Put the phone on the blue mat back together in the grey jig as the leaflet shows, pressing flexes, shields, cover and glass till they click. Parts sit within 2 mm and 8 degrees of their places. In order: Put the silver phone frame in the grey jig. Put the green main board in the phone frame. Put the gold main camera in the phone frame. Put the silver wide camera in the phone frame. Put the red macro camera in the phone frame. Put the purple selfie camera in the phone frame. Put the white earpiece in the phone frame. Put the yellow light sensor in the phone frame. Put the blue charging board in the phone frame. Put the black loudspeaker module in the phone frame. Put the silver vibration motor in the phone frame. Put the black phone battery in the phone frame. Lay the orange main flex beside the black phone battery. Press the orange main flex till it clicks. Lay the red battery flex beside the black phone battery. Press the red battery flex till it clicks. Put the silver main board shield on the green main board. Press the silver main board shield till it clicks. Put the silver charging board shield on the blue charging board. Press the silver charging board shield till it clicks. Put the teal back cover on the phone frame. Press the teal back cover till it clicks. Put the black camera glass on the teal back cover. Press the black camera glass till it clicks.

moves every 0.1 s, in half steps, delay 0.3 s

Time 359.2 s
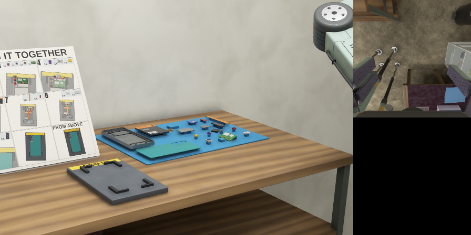C515 R674563607500600500583500556120e592535586

hold
B503502502
B509508507
B518517514
B526526520
B534533526
B538537530
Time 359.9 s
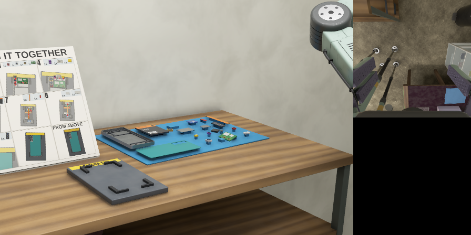C515 R670563608500600500582500557120e590535586

B541539532
B541540532
B539539531
B536536529
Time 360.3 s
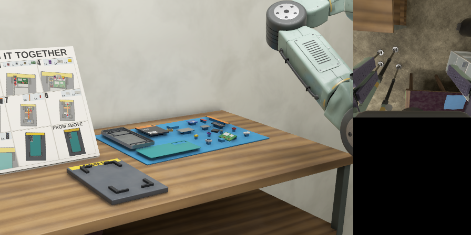C515 R638563613500600500577500563120e563535585

B531530524
B524523518
B515514511
B506505505
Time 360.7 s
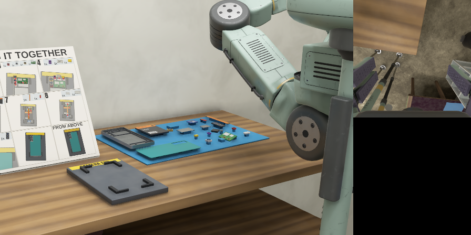C515 R603563615500600500572500570120e530535580

hold
hold
hold
hold
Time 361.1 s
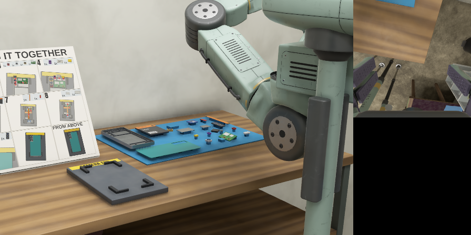C515 R591563615500600500570500572120e515535578

hold
hold
R484500500
R467502502500502500500
R443504504500504500500
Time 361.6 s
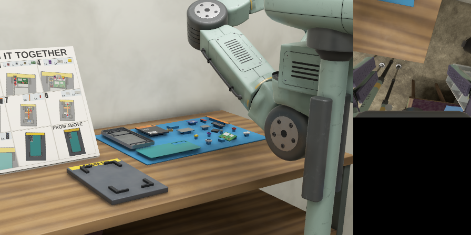C515 R592563615500600500570500572120e516535578

R424506504500506500500
R406508504500506500500
R393508504500508500500e435514448
R387506506500508500500e437502435
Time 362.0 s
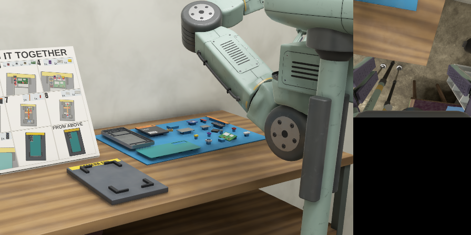C515 R585564616500600500571500571120e512536576

R389506505498508501500e445510442
R392508505498508501500e452506441
R390508507498508501500e457500437
R399506504501506502500e465502446
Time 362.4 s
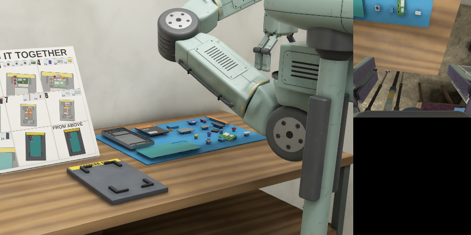C515 R564565617501600500574499567120e498540565

R412506504501506502500e473502452
R427506504e484490456
R442504502498504501500e490490467
R457502502
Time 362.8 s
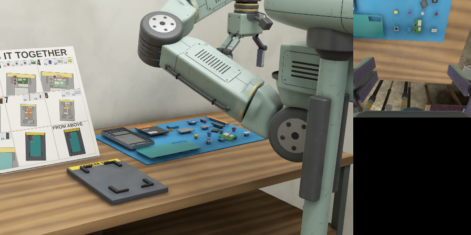C515 R541567617501600500578500563120e489541553

R470500502
R484500500501500502500
hold
hold
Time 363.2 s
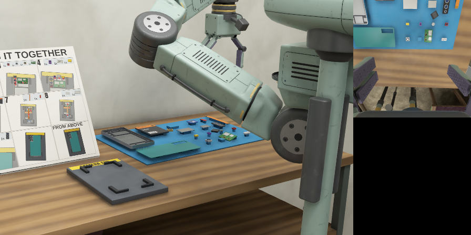C515 R528568618501600499580500560120e486540546

hold
hold
hold
hold
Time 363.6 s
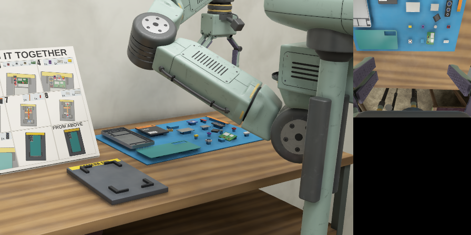C515 R526568618500600500580500560120e485541545

hold
R501500502
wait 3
R489508499500500500468
R473516499
R455528499
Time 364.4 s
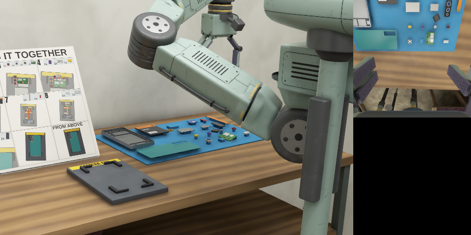C515 R526568618500600500580500560120e486541545

R439536502e483510470
R425546501e482504460
R412552501e480516462
R408554502e478532468
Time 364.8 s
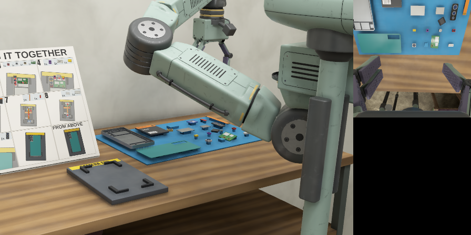C515 R520572618500600500580500560103e483543543

R408554502
R409554501
R409554501e491508474
R409556501e493502477
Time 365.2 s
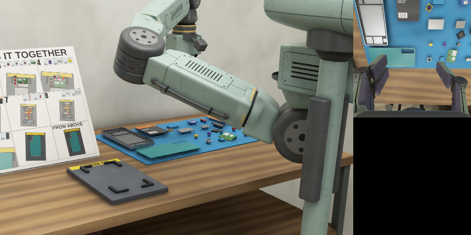C515 R501583619500600500580500560088e479547536

R412554501
R425552501
R433548502
R446542501
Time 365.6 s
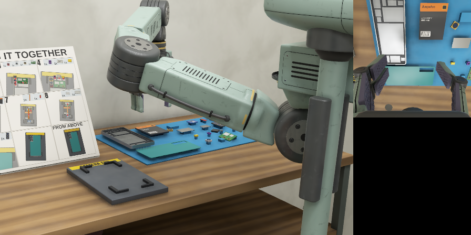C515 R482595619500600500580500560088e477551531

R462538501
R479530500
R490522501
R497512500
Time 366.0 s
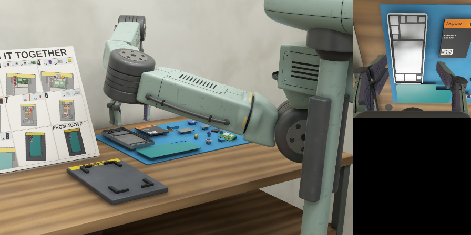C515 R469604619500600500580500560088e475557530

hold
hold
hold
hold
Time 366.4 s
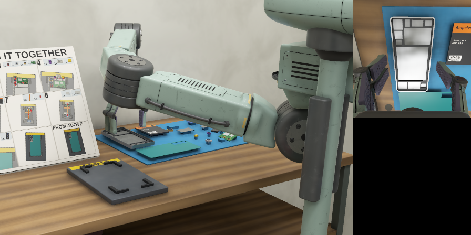C515 R467609619500600500580500560088e474559530

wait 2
R500514500
R500526500
R500528500
R501522502
hold
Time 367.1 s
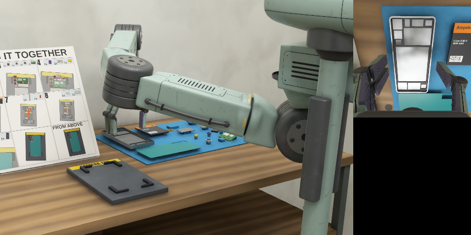C515 R467610619500600500580500560088e474560529

R500504500
hold
R500500500500500500485
hold
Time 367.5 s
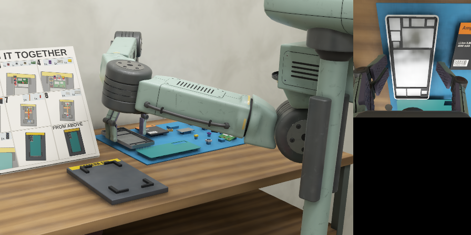C515 R467614619500600500580500560088e474562529

hold
hold
hold
hold
hold
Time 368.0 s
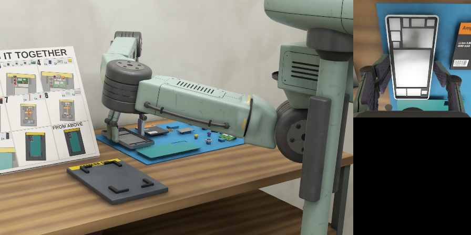C515 R467614619500600500580500560076e474562529

R500500500500500500496
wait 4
R500486500
R502470496
R509454477500502500500
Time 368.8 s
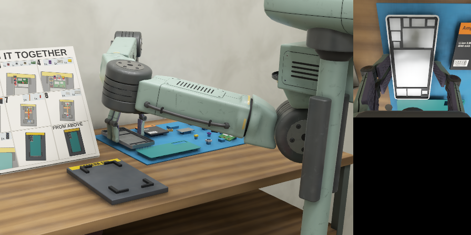C515 R467614619500600500580500560076e474562529

R517450452
R526462426500502500500
R532478405
R533490396499502498500
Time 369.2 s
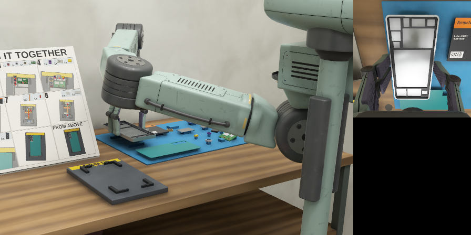C515 R468607616500600500580500559076e474559528

R529496392
R520500391497504497500
R507500391
R493500390499502498500
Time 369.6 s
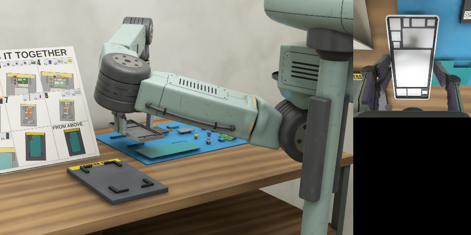C515 R475603596499600501581501558076e473556509

R482500389499502498500
R470502394499504498500
R460504397e542500407
R459508409e546482419
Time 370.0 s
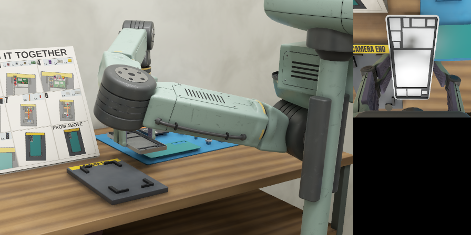C515 R475603573499600501582500557076e477558487

R464512420500502500500e541494434
R472520440e530512451
R481528456
R489530475
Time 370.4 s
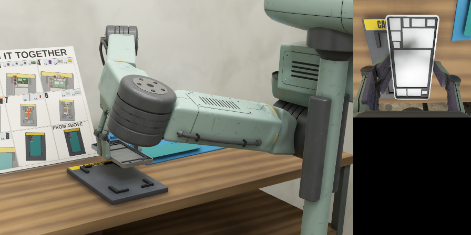C515 R468604552500600500583500555076e485559467

R495524491
R499514498
hold
hold
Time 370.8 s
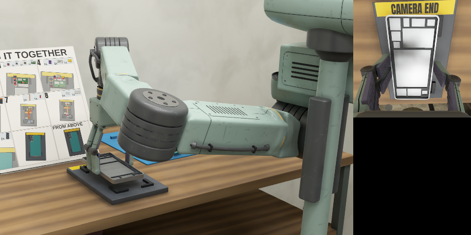C515 R464610544500600501584500555076e490562459

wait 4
R506500500500498500500
R510500502500496500500
R511500504500496500500
R508500504499496498500
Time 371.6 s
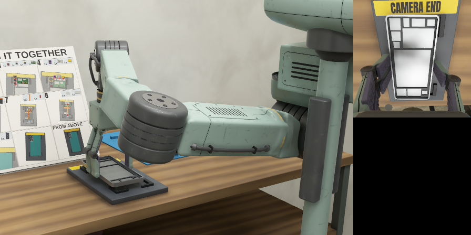C515 R464611544500600500584500555076e490563458

hold
hold
R502498499
hold
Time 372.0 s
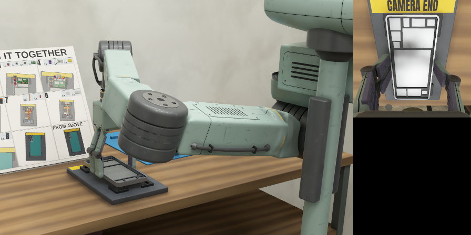C515 R466611545500600500582500557076e490562458

R500500500
hold
hold
hold
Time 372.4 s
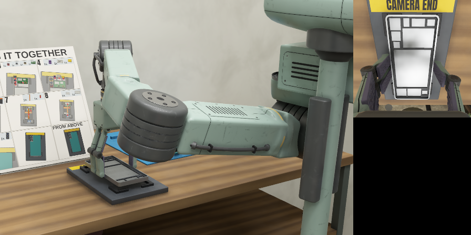C515 R467611545500600500582500557076e490562459

R500502500
R500504500
R500504500
R500504500
R500504500501500502500
R500506500
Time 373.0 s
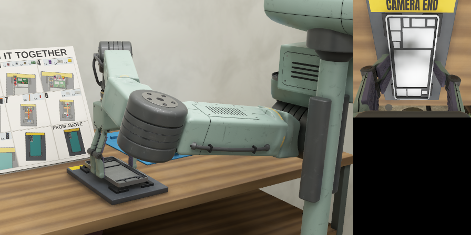C515 R466611545501600500582500557076e490563459

R500504500
R500504500
R500506500
R500506500
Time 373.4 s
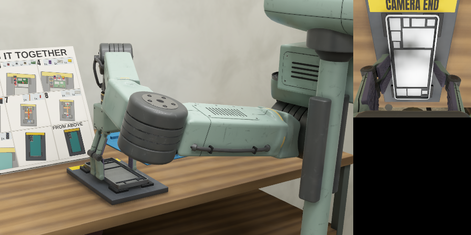C515 R466612545500600500582500557076e490563458

hold
hold
R500500500
hold
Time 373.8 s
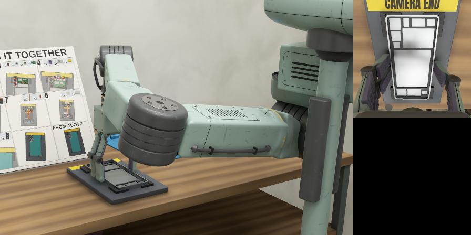C515 R466613545500600500582500557076e490564458

hold
R500500500500500500510
R500500500500500500508
hold
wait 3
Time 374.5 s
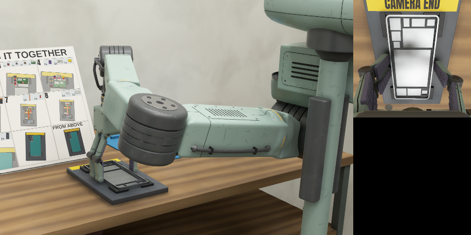C515 R467613545500600500582500557083e490564458

R501486502
R504472505500498500500
R515462521500488500500
R531460539500478497477
R546470558500470497500
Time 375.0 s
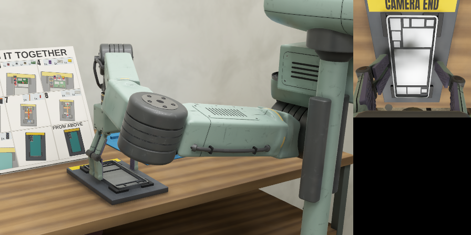C515 R467612545500600500582500557084e490563458

R555480568500464497500
R561488574500462497500
R560492577500460497500
R561496574499460496500e480460569
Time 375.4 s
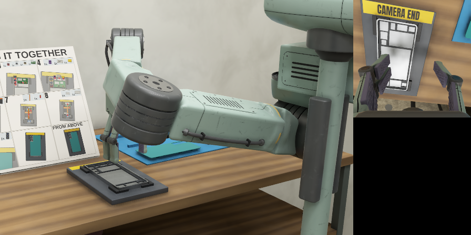C515 R474604554501600500571499571076e487557464

R563498578500460497500
R563500578500460497500
R562502576500462497500e475502582
R560500577500460497500e477506585
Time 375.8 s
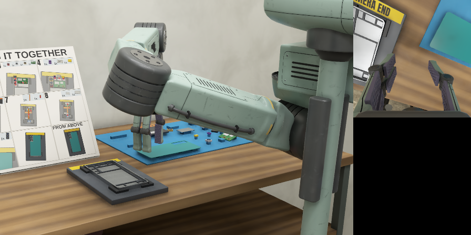C515 R487603570503600500547499588061e482549478

R559500576500460497500e480510585
R561498574500462497500e486510588
R562500576502462496500e494500589
R560502577500460497500e497504589
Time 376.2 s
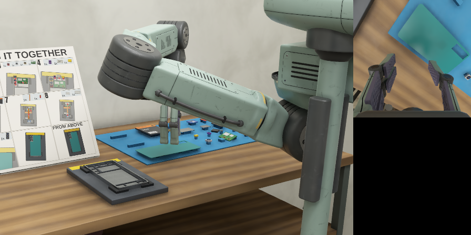C515 R500603587504600500520499598061e478546496

R559500576502460499500e501512591
R562502576502460499500e508506590
R562502576500460497500e518488587
R560502577500460497500e520500588
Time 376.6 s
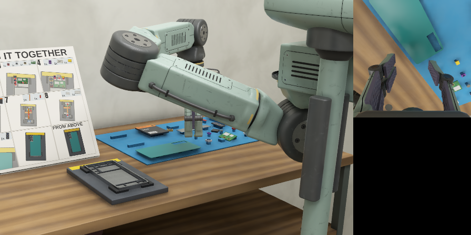C515 R513603603506600501492499600061e476547515

R559504576500462497500e518518587
R554510567502466499500e521518577
R548514559502468499500e525504563
R537518547502474499500e522500547
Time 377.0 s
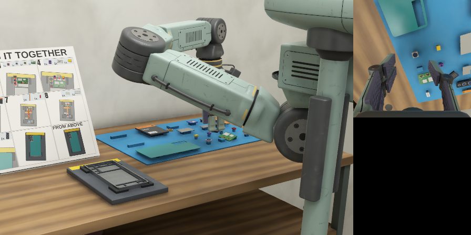C515 R525603619506600503464500593061e479547535

R528520536502480499500
R518522521502488499500
R506522508502494499500
R501514502
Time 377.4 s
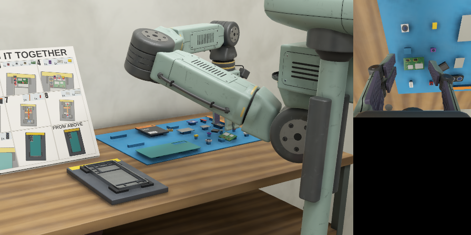C515 R535607631507600504445500583061e484549550

hold
hold
hold
hold
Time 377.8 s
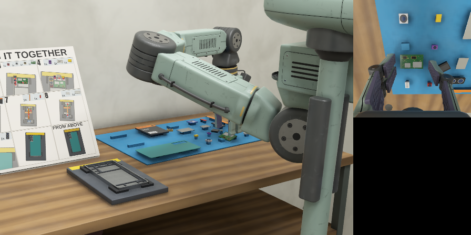C515 R536610633507600505441500581061e485550553

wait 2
R499504498502498499500
R499510498503496495500
R500516500
R503520500
R503520500502500499500
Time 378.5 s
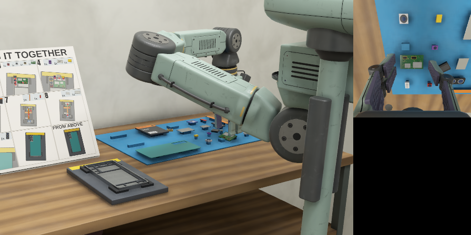C515 R536611633508600506441500580061e485550552

R500516500
hold
R500502500
R500500500500500500485
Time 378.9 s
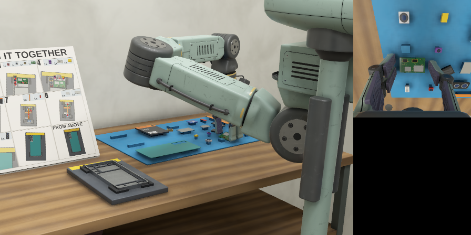C515 R537615633510599507440500580061e483553551

hold
hold
hold
hold
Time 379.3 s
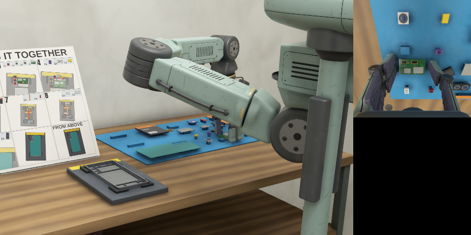C515 R536615633510599507440500580059e483553551

hold
R501500502500500500496
hold
hold
hold
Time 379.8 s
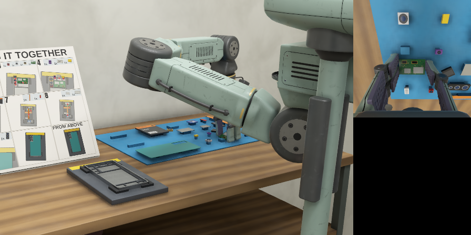C515 R536615633510599507440500580049e483553551

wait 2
R500496500498500504500
R500490500495500507500
R497484497490498513500
R496484493486500517500
R494488490486500520500
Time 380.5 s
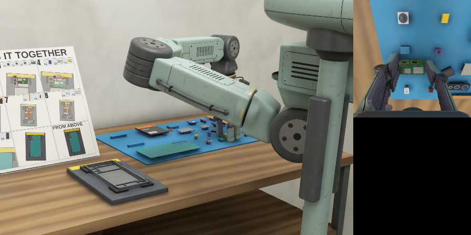C515 R537615633509599507440500580048e484553552

R492496488486500517500
R492498488487500516500
R494500487489500515500
R494500490490500513500
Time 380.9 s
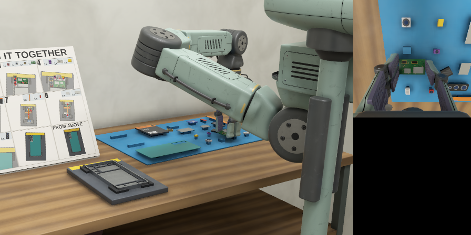C515 R536612631498600498440500580048e488547556

R495500491492500512500
R495500494493500511500
R495502491492500509500
R494506490
